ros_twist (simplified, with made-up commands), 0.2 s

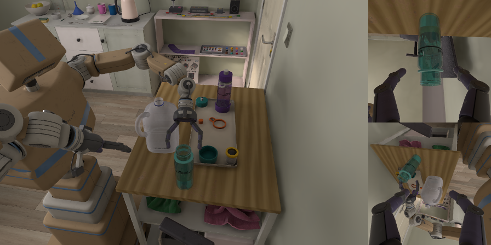R 359 -164 317, 26 53 -81, -96 9 -25, 84, tips 0 -51 146, 0 50 147. L 546 11 176, 7 -82 -57, 100 9 -1, 102, tips 0 60 146, 0 -59 147. Base. Camera 658 -609 847, -13 74 -66, 99 15 -3

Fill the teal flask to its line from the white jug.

right_twist: {linear: {x: -0.001, y: -0.007, z: 0.006}, angular: {x: 0.00, y: 0.00, z: 0.00}}
right_gripper: {position: 0.085}
right_thumb: {thumb_x: 0.000, thumb_y: 0.000, thumb_z: 0.000}
right_index: {index_x: 0.000, index_y: 0.000, index_z: 0.000}
left_twist: {linear: {x: 0.000, y: -0.009, z: -0.007}, angular: {x: 0.00, y: 0.00, z: 0.00}}
left_gripper: {position: 0.102}
left_thumb: {thumb_x: 0.000, thumb_y: 0.000, thumb_z: 0.000}
left_index: {index_x: 0.000, index_y: 0.000, index_z: 0.000}
cmd_vel: {linear: {x: 0.000, y: 0.000}, angular: {z: 0.00}}
